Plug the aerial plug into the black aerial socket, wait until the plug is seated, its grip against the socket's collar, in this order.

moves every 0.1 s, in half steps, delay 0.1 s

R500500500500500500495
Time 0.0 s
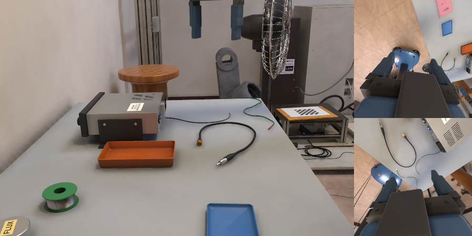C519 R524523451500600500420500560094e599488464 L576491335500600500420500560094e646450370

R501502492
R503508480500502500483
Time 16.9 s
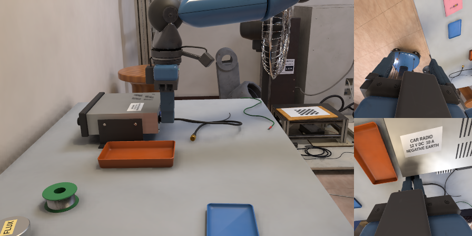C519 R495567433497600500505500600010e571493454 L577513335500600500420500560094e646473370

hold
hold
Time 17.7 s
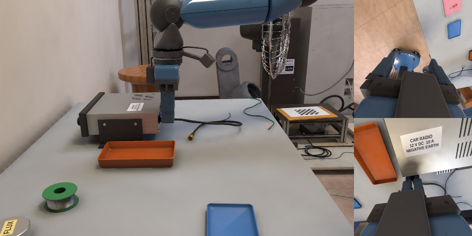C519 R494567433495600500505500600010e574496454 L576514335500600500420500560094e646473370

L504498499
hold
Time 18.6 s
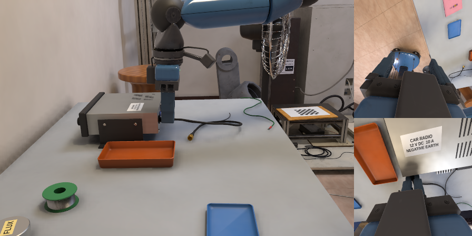C519 R494567433495600500505500600010e574496454 L576514335500600500420500560094e646473370

hold
R502498499500500500525
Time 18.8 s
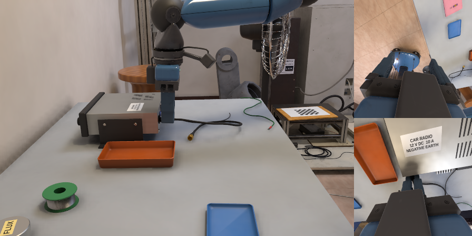C519 R495567433495600500505500600018e573495454 L576513335500600500420500560094e646473370

R504488499 L500500500
R507476500500500500519
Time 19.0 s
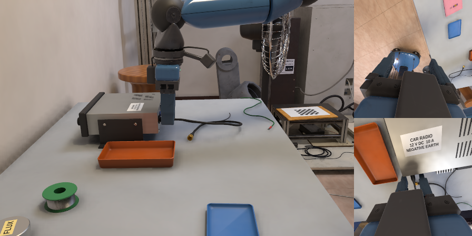C519 R495566433495600500505500600036e574496454 L576513335500600500420500560094e646473370

R517454500
R526436498500500500521
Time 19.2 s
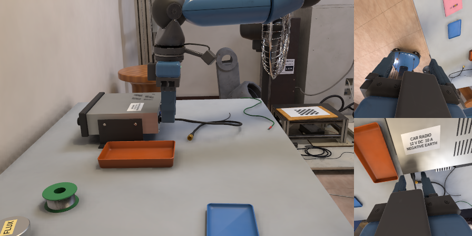C519 R496563433495600500505500600055e576498455 L576514335500600500420500560094e646473370

R530430498
R529432499
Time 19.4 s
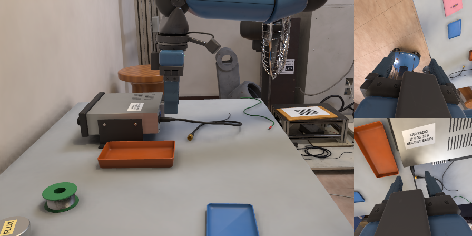C519 R499555433495600500505500600070e579500455 L576514335500600500420500560094e646473370

R523450501
R516470501
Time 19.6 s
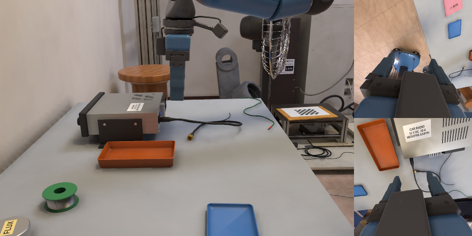C519 R501550433494600500505500600070e581500455 L577513335500600500420500560094e646473370

R507486500
hold
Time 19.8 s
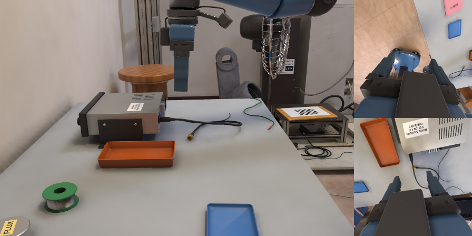C519 R503546433495600500505500600070e582501455 L577514335500600500420500560094e646473370

hold
hold
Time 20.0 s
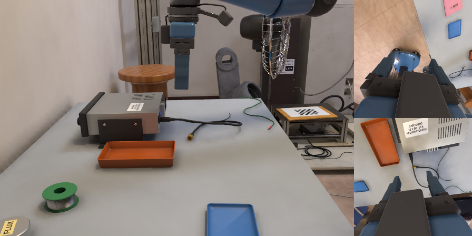C519 R503546433495600500505500600070e582501455 L576514335500600500420500560094e646473370

hold
hold
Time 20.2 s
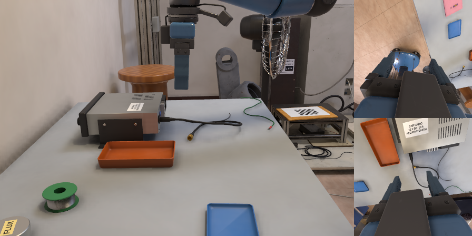C519 R503546433495600500505500600070e581501455 L576514335500600500420500560094e646473370

hold
hold
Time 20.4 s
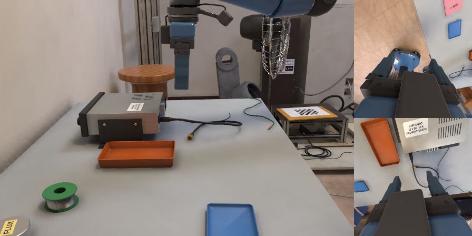C519 R503546433495600500505500600070e581501455 L577514335500600500420500560094e646473370

hold
hold
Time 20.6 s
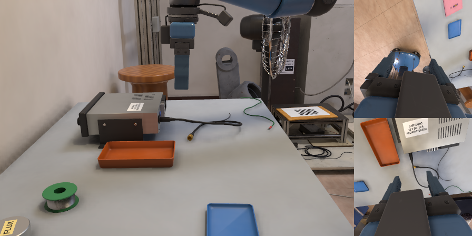C519 R503546433495600500505500600070e581501455 L576514335500600500420500560094e646473370

hold
hold
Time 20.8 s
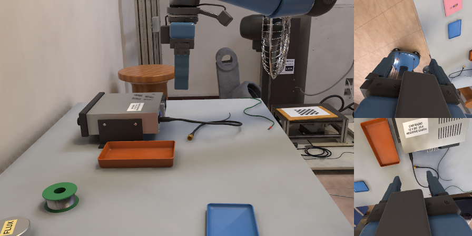C519 R503546433495600500505500600070e581501455 L576514335500600500420500560094e646473370

hold
hold
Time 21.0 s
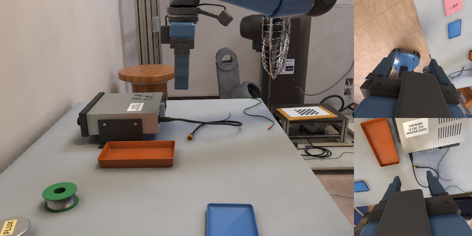C519 R503546433495600500505500600070e581501455 L576514335500600500420500560094e646473370

hold
hold
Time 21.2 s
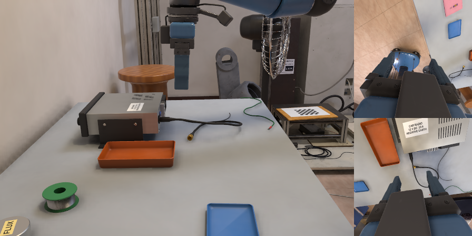C519 R503546433495600500505500600070e581501455 L576514335500600500420500560094e646473370

done
